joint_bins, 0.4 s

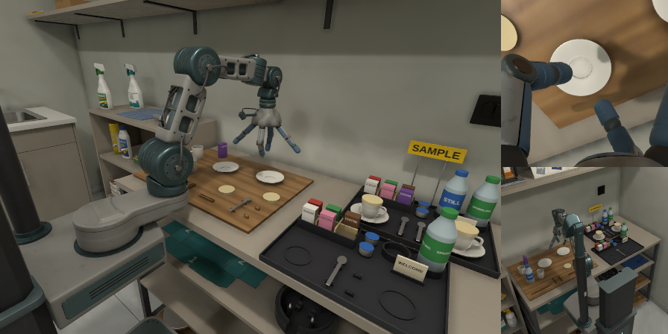R joints 12 -4 18 86 1 76 -24, 619 -97 1004, 0 0 -100, 97 26 0, 42, tips 0 -31 158, 124 0 138, 0 30 158, -124 0 139. Torso joints 548. Base. Camera -165 -596 1319, 75 54 -39, 59 -80 3

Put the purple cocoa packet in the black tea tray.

99 125 143 105 123 134 184 66 128 128 128 128 128 128 128 128 128 128 128 128 128 128 128 128
